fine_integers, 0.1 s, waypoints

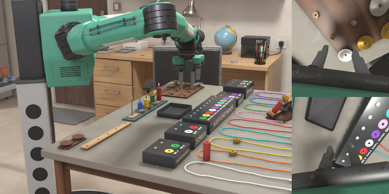R 505 -176 151, 0 0 -100, 100 0 0, 34. L 658 308 74, -1 0 -100, -19 98 0, 56. Base. Camera 156 -1776 569, 11 96 -27, 99 -12 -2
50540,-17627,15100,-22149,-22244,-16,3385,65800,30823,7391,3012,-31165,-36,5605,0,0,0

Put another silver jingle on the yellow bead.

50532,-17647,15070,-22226,-22323,28,3385,67397,32420,6826,4117,-31105,-36,5605,40,-44,2
